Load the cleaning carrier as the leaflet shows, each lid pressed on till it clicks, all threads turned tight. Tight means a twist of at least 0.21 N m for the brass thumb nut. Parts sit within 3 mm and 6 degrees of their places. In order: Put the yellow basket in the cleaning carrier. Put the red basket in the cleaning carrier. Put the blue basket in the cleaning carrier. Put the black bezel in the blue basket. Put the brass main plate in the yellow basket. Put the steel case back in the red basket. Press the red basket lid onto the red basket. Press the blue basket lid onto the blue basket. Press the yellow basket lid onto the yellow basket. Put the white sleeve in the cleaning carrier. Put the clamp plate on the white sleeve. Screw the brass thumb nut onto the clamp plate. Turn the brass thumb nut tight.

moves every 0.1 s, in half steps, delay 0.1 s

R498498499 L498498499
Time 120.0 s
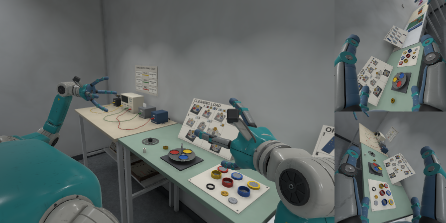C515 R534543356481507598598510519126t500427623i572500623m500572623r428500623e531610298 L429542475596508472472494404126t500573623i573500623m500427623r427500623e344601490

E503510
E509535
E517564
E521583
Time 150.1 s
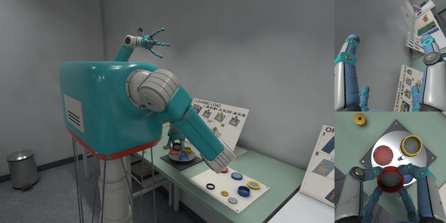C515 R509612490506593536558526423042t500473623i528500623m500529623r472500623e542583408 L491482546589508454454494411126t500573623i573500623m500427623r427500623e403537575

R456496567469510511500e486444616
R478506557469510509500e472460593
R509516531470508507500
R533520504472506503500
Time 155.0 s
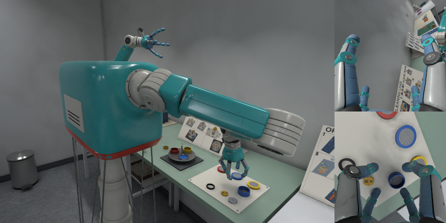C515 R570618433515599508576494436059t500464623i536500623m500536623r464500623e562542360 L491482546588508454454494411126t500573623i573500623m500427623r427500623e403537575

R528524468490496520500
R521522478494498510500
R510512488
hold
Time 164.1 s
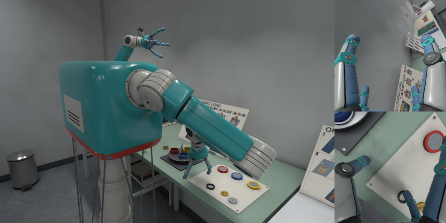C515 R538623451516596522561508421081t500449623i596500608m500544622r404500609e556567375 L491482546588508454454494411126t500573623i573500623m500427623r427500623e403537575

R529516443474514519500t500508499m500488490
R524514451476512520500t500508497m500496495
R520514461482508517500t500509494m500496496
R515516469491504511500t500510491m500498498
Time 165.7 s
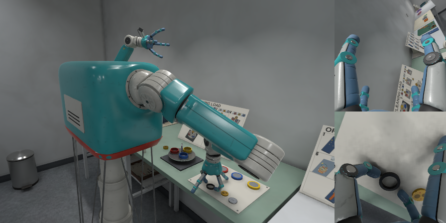C515 R546635435500600500550500413044t500470612i594500611m500528611r404500609e556562366 L491482546588508454454494411126t500573623i573500623m500427623r427500623e403537575

Ri502500498
hold
Rm500498500r500500501
Rt500502499i501500499m500494498r502500502
Rt500504498i498500502m500491497r505500504
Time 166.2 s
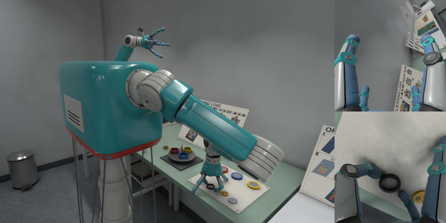C515 R546636435500600500550500413044t500471611i593500611m500528610r403500608e556563366 L491482546588508454454494411126t500573623i573500623m500427623r427500623e403537575

Rt500505498i495500504m500492498r507500506
Rt500504499i494500505m500494499r507500505
Rt500503500i493500505r505500503
Rm500498500
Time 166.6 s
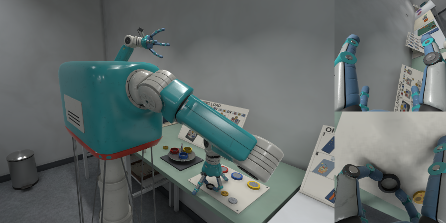C515 R546636435500600500550500413032t500475610i593500612m500521608r411500615e556563366 L491482546588508454454494411126t500573623i573500623m500427623r427500623e403537575

Rt500503500m500497500
Rt500503499i496500503r499500499
Rt500503499m500496499
Rt500504499m500495499
R496490502500500500500
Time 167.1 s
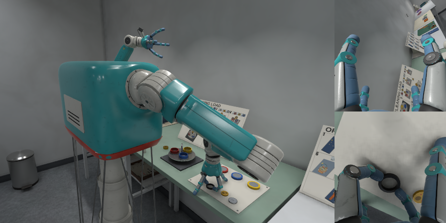C515 R546636435501600501550500414031t500476610i590500614m500521610r414500617e556563366 L491482546588508454454494411126t500573623i573500623m500427623r427500623e403537575

R491476511m500495498
R483468523505498496500
R476464530513498487500
R470464540522496481500
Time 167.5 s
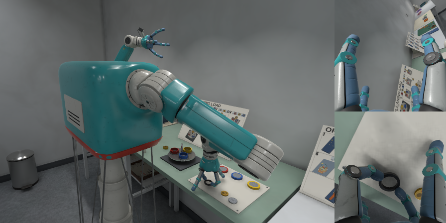C515 R543631439504600504551501414030t500477611i584500618m500520610r417500619e556563367 L491482546588508454454494411126t500573623i573500623m500427623r427500623e403537575

R463464550527496479500
R459464561530496483500
R455464575525494490500
R454466584514492500500
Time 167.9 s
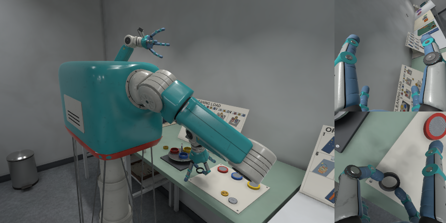C515 R534623454517595526555513418030t500477611i584500618m500520610r417500619e554570374 L491482546588508454454494411126t500573623i573500623m500427623r427500623e403537575

R454470592500490507500
R458478589487492513500t500504498m500494497
R465486582476494516500
R473490573469494516500
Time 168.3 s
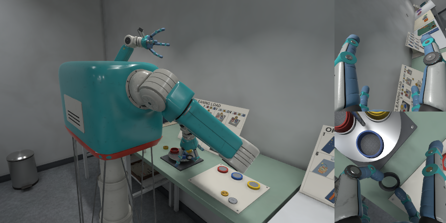C515 R525618474507598519559511420030t500477611i584500618m500520610r417500619e553573399 L491482546589508454454494411126t500573623i573500623m500427623r427500623e403537575

R479494563470494514500
R484500551477496509500
R488502542485498505500
R493502526492498502500
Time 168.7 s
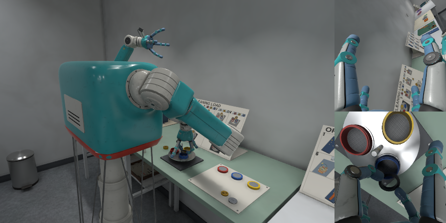C515 R521619485500600502561501420030t500477611i584500618m500520610r417500619e551571416 L491482546589508454454494411126t500573623i573500623m500427623r427500623e403537575

R498500511
hold
hold
hold
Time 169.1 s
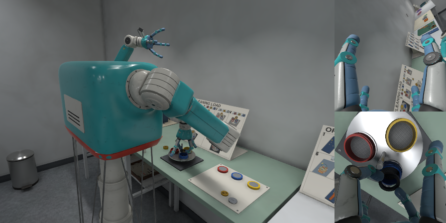C515 R521619487499600499561500421030t500477611i584500618m500520610r417500619e549570421 L491482546588508454454494411126t500573623i573500623m500427623r427500623e403537575

hold
R498504499
R498510499
R498512499
R498512499
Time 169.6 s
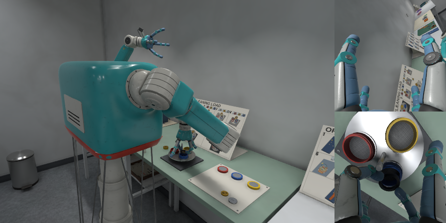C515 R521620487499600499561500421030t500477611i584500618m500520610r417500619e549571421 L491482546588508454454494411126t500573623i573500623m500427623r427500623e403537575

R498510499
R500506500
hold
Rt500503499i502500499m500495498r497500498
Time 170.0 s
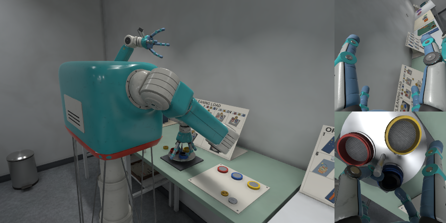C515 R521623487500600499561500421030t500477611i584500618m500520610r417500619e548571420 L491482546588508454454494411126t500573623i573500623m500427623r427500623e403537575

R498498499t500501499i501500500m500498499r499500499
Rt500499500m500501500r499500500
Rt500498500m500503500
Rt500496500m500504500
Rt500497500i505500496m500505500r494500496
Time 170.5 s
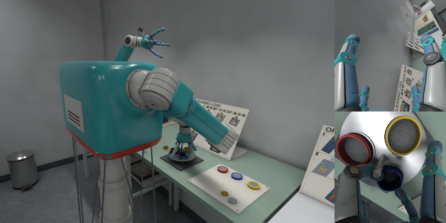C515 R521623487500600499561500421032t500476611i583500619m500521610r418500619e548571420 L491482546588508454454494411126t500573623i573500623m500427623r427500623e403537575

Ri508500494m500504501r491500494
Ri506500496
Ri511500492
Rt500501500r497500497
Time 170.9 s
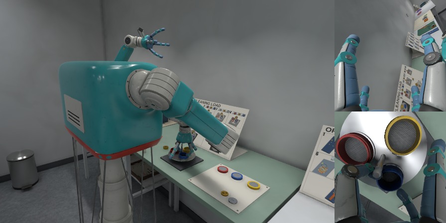C515 R521623487500600499561500421039t500473611i587500616m500526611r411500614e548571420 L491482546588508454454494411126t500573623i573500623m500427623r427500623e403537575

Ri506500495r497500497
Ri505500495r496500497
Ri503500497r496500497
R500496496i503500497r496500496
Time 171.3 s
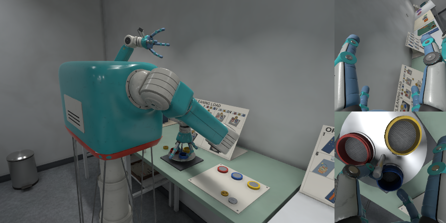C515 R521623487500600499561500421038t500474611i593500611m500526611r409500613e548571420 L491482546588508454454494411126t500573623i573500623m500427623r427500623e403537575

R508488484503500499500i502500498r497500497
R518482469506498499500i502500498r497500497e516502460
R523484456513492494500i502500498
R525492449524486489500i502500498r496500497
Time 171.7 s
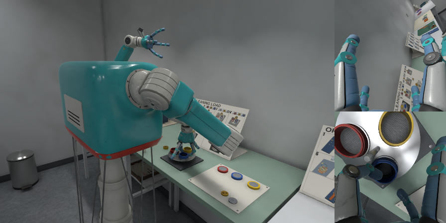C515 R525621481501600505563503423038t500474611i591500613m500526611r409500613e552571412 L491482546588508454454494411126t500573623i573500623m500427623r427500623e403537575

R528496444526484486500i502500498
R531498439525482483500
R535500434520480480500r497500497
R538504429517478477500i504500497r497500497
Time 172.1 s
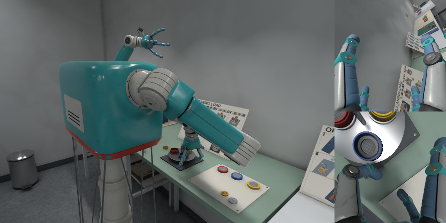C515 R532621469512596524574507434038t500474611i590500614m500526611r406500611e557569391 L491482546588508454454494411126t500573623i573500623m500427623r427500623e403537575

R541506424508478477500
R544506416498476477500
R546508416489474484500i503500497
R547510418480476490500i503500497
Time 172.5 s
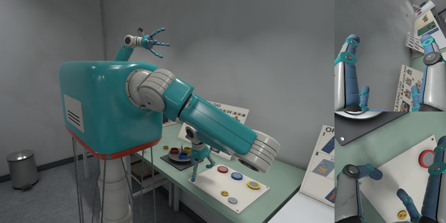C515 R540622453521594528585497447038t500474611i593500611m500526611r406500611e559563375 L491482546588508454454494411126t500573623i573500623m500427623r427500623e403537575

R544510426475478498500i503500497
R540510433472478506500i502500498
R536510440474480512500
R533512445477480518500
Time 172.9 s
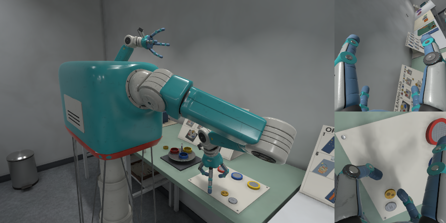C515 R550625437517598514593489464038t500474611i592500612m500526611r406500611e561550365 L491482546588508454454494411126t500573623i573500623m500427623r427500623e403537575

R530512448480482520500i502500498
R528512456484484518500i502500498
R522514465489490514500i502500498
R514514474495494508500
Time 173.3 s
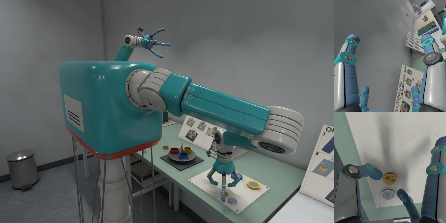C515 R557629425501600500597499477038t500474611i590500614m500526611r406500611e563542361 L491482546588508454454494411126t500573623i573500623m500427623r427500623e403537575

R507508485i504500497
R502500494
hold
Ri503500497
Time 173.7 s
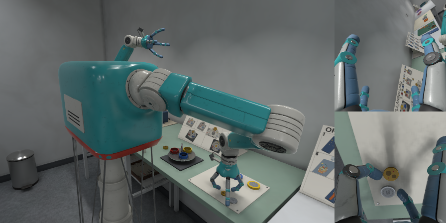C515 R558630423499600499598500478038t500474611i593500612m500526611r406500611e562541360 L491482546588508454454494411126t500573623i573500623m500427623r427500623e403537575

R499500502i503500497
R498504503
R497510505i502500498
R497516505
